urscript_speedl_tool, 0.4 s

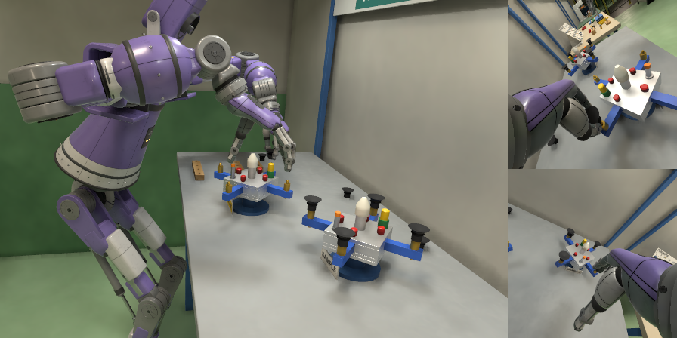R 25 218 734, 0 100 0, 99 0 -13, 96, tips 15 -12 123, 21 106 124, 4 106 125, -13 107 122. L 79 323 1158, 1 100 0, -47 0 88, 9, tips 17 -29 123, 16 -61 125, 6 -45 62, -10 -43 55. Base. Camera 468, 2 31 95, 100 -6 0

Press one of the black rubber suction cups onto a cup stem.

speedl(in_tool([0.000, 0.000, 0.000, 0.00, 0.00, 0.00]), a=5) # right
rq_move(0) # right
set_thumb([0.000, 0.000, 0.000]) # right
set_index([0.000, 0.000, 0.000]) # right
set_middle([0.000, 0.000, 0.000]) # right
set_ring([0.000, 0.000, 0.000]) # right
speedl(in_tool([-0.002, 0.000, 0.008, 0.00, 0.00, 0.00]), a=5) # left
rq_move(255) # left
set_thumb([0.000, 0.000, 0.000]) # left
set_index([0.000, 0.000, 0.000]) # left
set_middle([0.000, 0.000, 0.000]) # left
set_ring([0.000, 0.000, 0.000]) # left
set_base([0.000, 0.000, 0.000])
